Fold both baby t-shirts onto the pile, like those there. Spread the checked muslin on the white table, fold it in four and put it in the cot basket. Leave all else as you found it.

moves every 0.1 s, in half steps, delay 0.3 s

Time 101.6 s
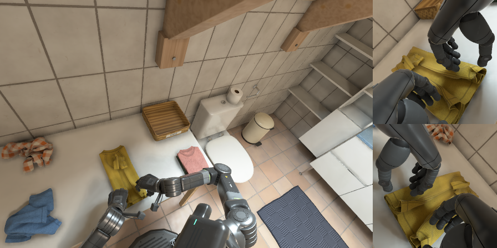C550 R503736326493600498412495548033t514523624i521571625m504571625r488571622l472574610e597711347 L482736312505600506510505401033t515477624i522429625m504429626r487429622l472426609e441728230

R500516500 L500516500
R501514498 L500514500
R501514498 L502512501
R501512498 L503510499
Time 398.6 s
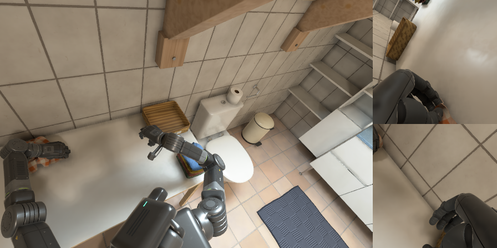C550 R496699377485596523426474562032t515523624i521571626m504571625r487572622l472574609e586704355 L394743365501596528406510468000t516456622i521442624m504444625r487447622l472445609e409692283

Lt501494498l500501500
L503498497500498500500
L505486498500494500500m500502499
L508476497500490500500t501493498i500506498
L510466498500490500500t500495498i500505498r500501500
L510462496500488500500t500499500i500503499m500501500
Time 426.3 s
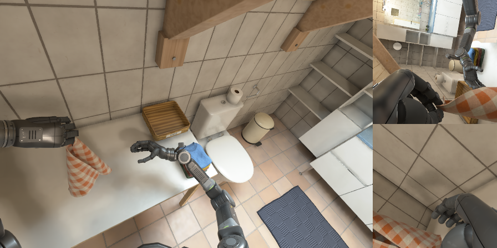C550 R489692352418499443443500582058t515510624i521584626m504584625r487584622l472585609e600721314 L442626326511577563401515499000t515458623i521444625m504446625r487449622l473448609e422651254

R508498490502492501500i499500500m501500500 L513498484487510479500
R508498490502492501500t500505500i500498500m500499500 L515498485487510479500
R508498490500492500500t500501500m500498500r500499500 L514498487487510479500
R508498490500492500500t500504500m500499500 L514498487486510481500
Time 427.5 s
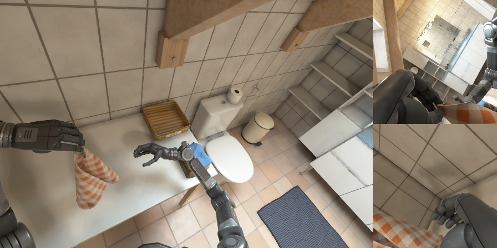C550 R494692348428499431431500572052t515513624i521581626m504581625r487581622l472583610e600721314 L452626317556577532418557506000t515458623i521444625m504446625r487449622l473448609e425658259

R505498493500494500500 L509500489491506485500
R505498493 L508500490492506488500
R505498493502496501500 L508498492493504491500
L505498493496502494500
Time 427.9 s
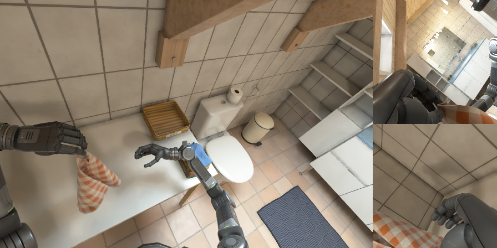C550 R495692346431500428428500569051t515514624i521580626m504580625r487580622l472582610e600721314 L454626315565572524425565506000t515458623i521444625m504446625r487449622l473448609e425660259

L502498494
hold
hold
hold
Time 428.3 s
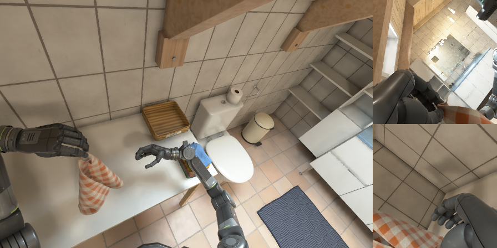C550 R496692345433500426426500567051t515514624i521580626m504580625r487580622l472582610e600721314 L455626314570568519430571505000t515458623i521444625m504446625r487449622l473448609e425663259

hold
hold
hold
hold
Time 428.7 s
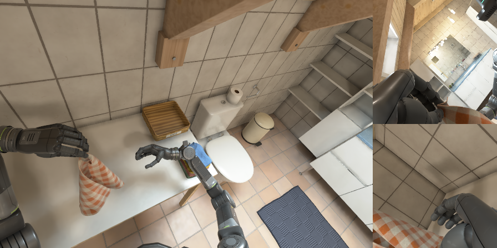C550 R496692345433500426426499567051t515514624i521580626m504580625r487580622l472582610e600721314 L455626314571568519430571505000t515458623i521444625m504446625r487449622l473448609e425664259

hold
hold
hold
hold
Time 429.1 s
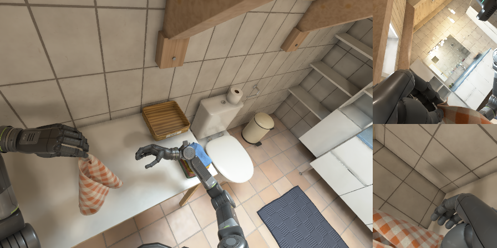C550 R496692345433500426426499567051t515514624i521580626m504580625r487580622l472582610e600721314 L455626314571568519430571505000t515458623i521444625m504446625r487449622l473448609e425664259

hold
hold
hold
hold
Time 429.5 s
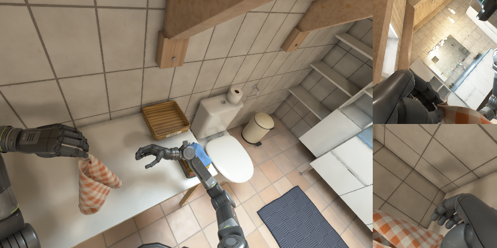C550 R496692345433500426426499567051t515514624i521580626m504580625r487580622l472582610e600721314 L455626314571568519430571505000t515458623i521444625m504446625r487449622l473448609e425664259

hold
hold
hold
hold
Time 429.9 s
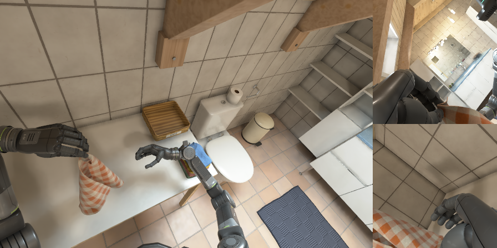C550 R496692345433500426426499567051t515514624i521580626m504580625r487580622l472582610e600721314 L455626314571568519430571505000t515458623i521444625m504446625r487449622l473448609e425664259

hold
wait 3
R504496484500504500500t500499500i500501500l500501500
R508496471500508500500t500498500i500502500m500502500r500502500l500502500
R510496461500510500500e541502480
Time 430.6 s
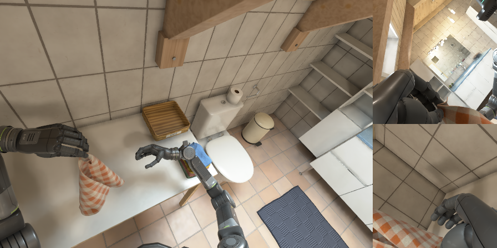C550 R496692345433500426426499567051t515514624i521580626m504580625r487580622l472582610e600721314 L455626314571568519430571505000t515458623i521444625m504446625r487449622l473448609e425664259

R509496458500512500500t500497500i500502500m500503500r500503500l500502500
R508496456500512500500i500502500
R505496452500514500500t500497500i500502500m500502500r500502500l501502500
R503496451500514500500i500503500m500502500r500502500l501502500
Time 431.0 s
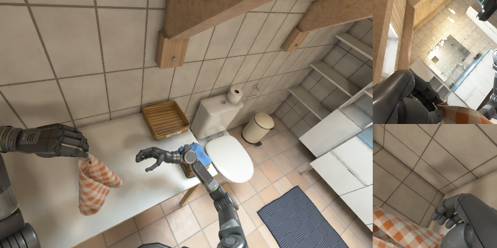C550 R497692341429500429429500571053t515513624i521581626m504581625r487582622l472584610e605721312 L455626314571568519430571505000t515458623i521444625m504446625r487449622l473448609e425664259

R501496451500516500500t500498500m500502500r500502500l500502500
R499496450500516500500t500497500i500503500m500503500r500503500l500503500
R498496449500516500500
R494494448500516500500t500496500i500503500m500503500r500503500l500502500
